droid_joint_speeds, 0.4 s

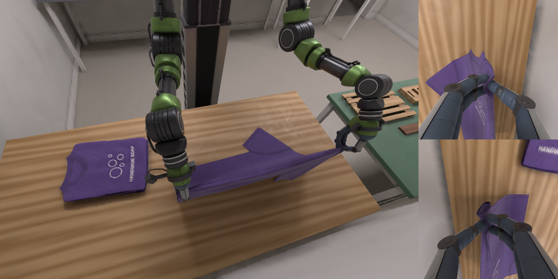R joints 10 26 76 13 -58 161, 705 -311 1077, 9 0 -100, -99 -10 -9, 0, tips 0 -11 145, 12 5 146, -12 7 146. L joints 11 26 75 14 -57 160, 707 313 1076, 9 0 -100, 99 -11 9, 0, tips 0 7 145, 12 -7 146, -12 -7 146. Torso joints 844. Base. Camera 892 -325 1663, -49 22 -84, 29 95 8

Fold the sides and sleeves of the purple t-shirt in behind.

[0.01, 0.02, 0.19, 0.03, 0.01, 0.00, 1.00, 0.000, 0.000, 0.000, 0.000, 0.000, 0.000, 0.000, 0.000, 0.000, 0.01, 0.03, 0.18, 0.05, -0.02, 0.01, 1.00, 0.000, 0.000, 0.000, 0.000, 0.000, 0.000, 0.000, 0.000, 0.000, 0.000, 0.000, 0.000, 0.000]
